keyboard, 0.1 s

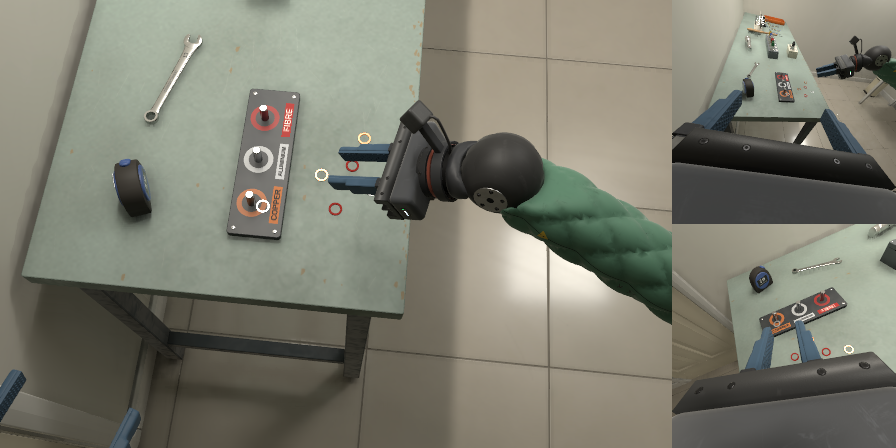R 11 799 383, -82 51 27, 32 1 95, 32. L -252 680 78, 28 30 91, 95 1 -30, 110. Camera 942, 0 93 36, 100 0 0

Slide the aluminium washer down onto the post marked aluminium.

R> a18 f12 s2
